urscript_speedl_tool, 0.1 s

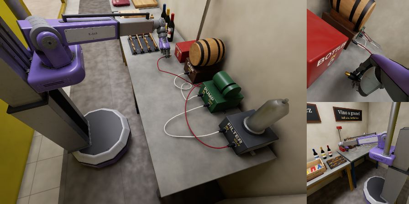R 117 659 946, 11 99 -8, 22 -10 -97, 11, tips 14 33 121, 24 60 122, 6 58 123, -8 28 64, -17 31 57. Base. Camera 1522, 1 80 59, 100 -1 0

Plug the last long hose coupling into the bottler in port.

speedl(in_tool([0.029, -0.001, 0.004, -0.01, -0.01, 0.04]), a=5)
rq_move(255)
set_thumb([0.000, -0.010, -0.006])
set_index([0.000, 0.000, 0.000])
set_middle([0.000, 0.000, 0.000])
set_ring([0.000, 0.000, 0.000])
set_little([0.000, 0.000, 0.000])
set_base([0.000, 0.000, 0.00])
